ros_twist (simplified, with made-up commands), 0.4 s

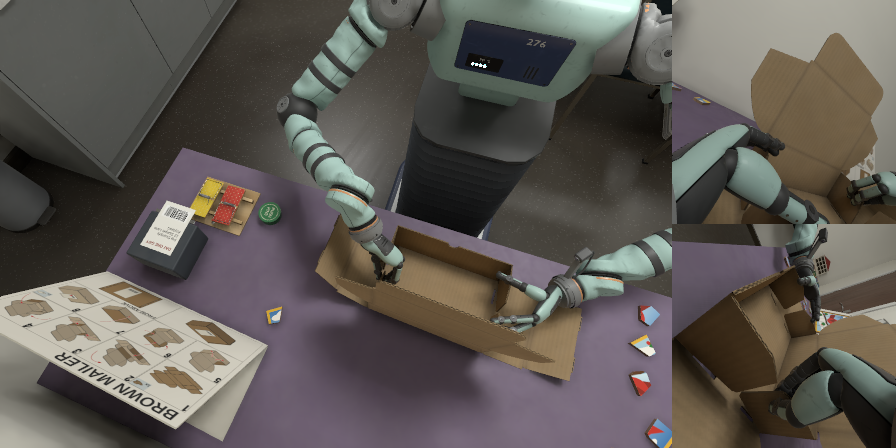R 534 -105 56, 42 -1 -91, 19 98 8, 0, tips 11 34 104, 16 43 104, 2 44 106. L 512 118 82, 5 -99 -12, -99 -4 -11, 81, tips 18 9 104, 18 -87 105, 5 -88 105. Base. Camera 768 -76 850, -36 -19 -91, -34 94 -6

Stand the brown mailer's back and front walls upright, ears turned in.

right_twist: {linear: {x: 0.000, y: 0.000, z: 0.000}, angular: {x: 0.00, y: 0.00, z: 0.00}}
right_gripper: {position: 0.000}
right_thumb: {thumb_x: 0.000, thumb_y: 0.000, thumb_z: 0.000}
right_index: {index_x: 0.000, index_y: 0.000, index_z: 0.000}
right_middle: {middle_x: 0.000, middle_y: 0.000, middle_z: 0.000}
left_twist: {linear: {x: -0.004, y: -0.001, z: -0.021}, angular: {x: -0.01, y: -0.05, z: 0.00}}
left_gripper: {position: 0.072}
left_thumb: {thumb_x: 0.010, thumb_y: -0.016, thumb_z: 0.005}
left_index: {index_x: 0.000, index_y: 0.004, index_z: 0.000}
left_middle: {middle_x: 0.002, middle_y: -0.002, middle_z: 0.000}
cmd_vel: {linear: {x: 0.000, y: 0.000}, angular: {z: 0.000}}
